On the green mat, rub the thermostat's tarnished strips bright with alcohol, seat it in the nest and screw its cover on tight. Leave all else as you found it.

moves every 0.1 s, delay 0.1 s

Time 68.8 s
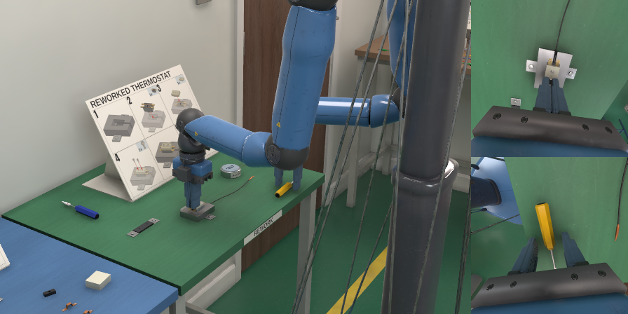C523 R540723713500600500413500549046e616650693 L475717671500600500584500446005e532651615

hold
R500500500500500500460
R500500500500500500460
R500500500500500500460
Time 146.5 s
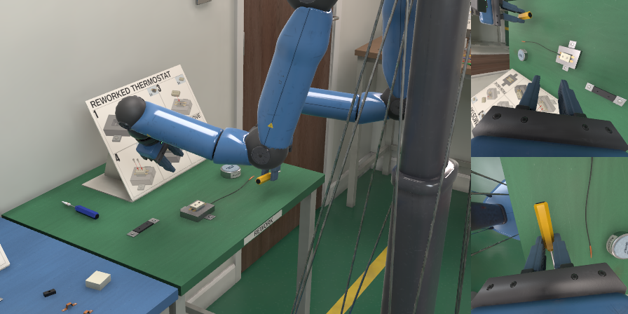C523 R531714709494599490413500550018e612651694 L465683667535577554459564436036e520649613

R531519515510499494500
R516521508506499496500
R505518503
R500512501
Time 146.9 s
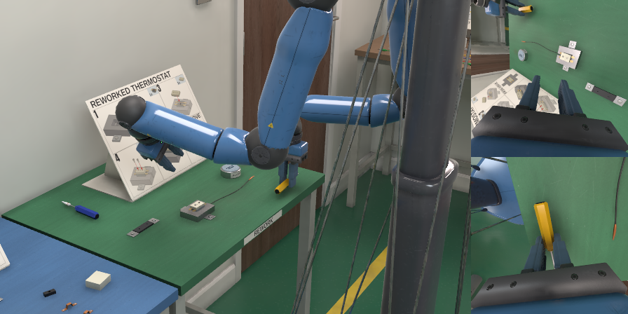C523 R540723713500600500413500549018e616650693 L465683667535577554459564436036e520649613

R500506500
hold
hold
R500500500500500500517
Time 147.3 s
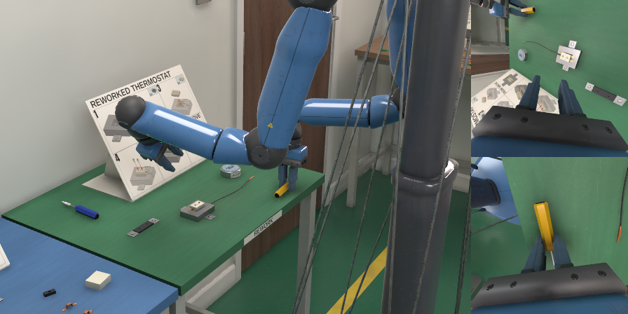C523 R540724713500600500413500549018e616650693 L465683667535577554459564436036e520649613

hold
hold
R500500500
R500499500
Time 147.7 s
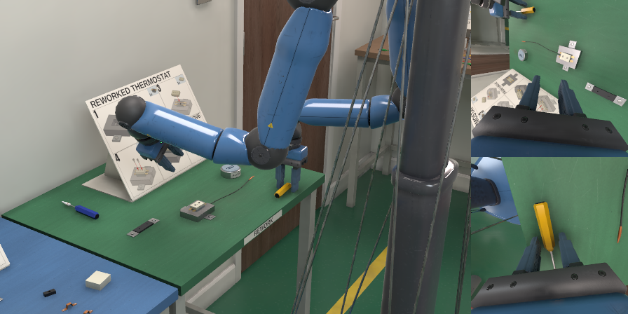C523 R540724713500600500413500549035e616650693 L465683667535577554459564436036e520649613

R500494500
R500488500
R500486499
R500485499500500500534
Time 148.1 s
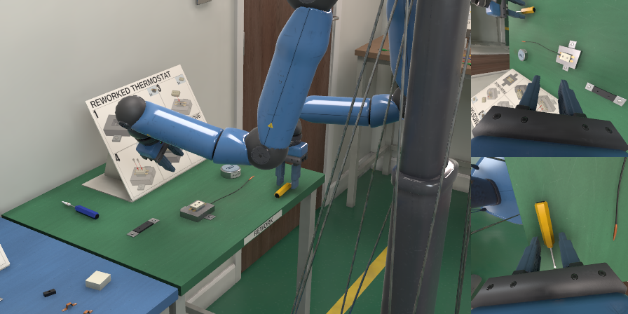C523 R540720713500600500413500549035e616650693 L465683667535577554459564436036e520649613

R500478500
R500471500
R501475500
R501483500
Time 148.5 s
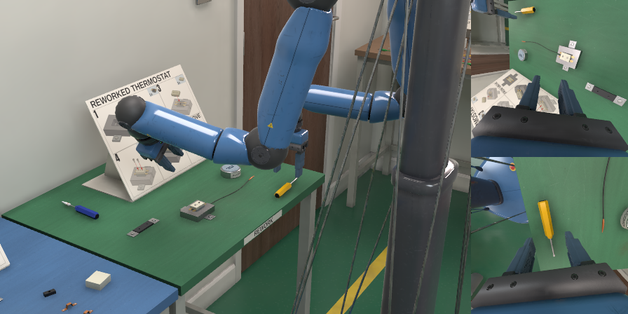C523 R540709713499600500413500549069e617650693 L465683667535577554459564436036e520649613

R500492500
R500498500
hold
hold
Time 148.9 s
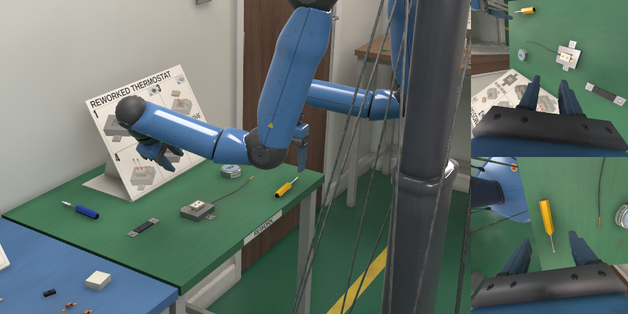C523 R540707713500600500413500549069e617650693 L465683667535577554459564436036e520649613

hold
hold
hold
hold
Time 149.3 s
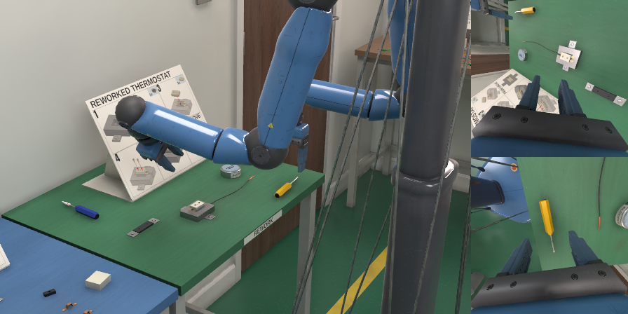C523 R540707713500600500413500549069e617650693 L465683667535577554459564436036e520649613

hold
hold
hold
hold
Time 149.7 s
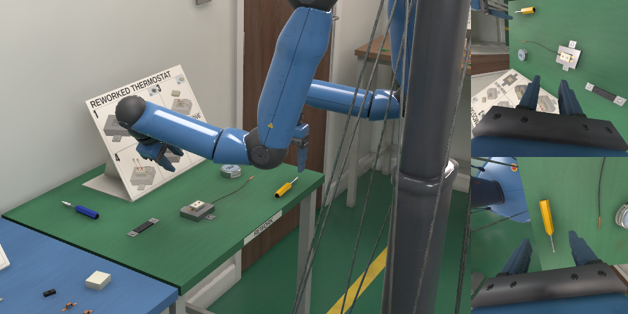C523 R540707713500600500413500549069e617650693 L465683667535577554459564436036e520649613

done
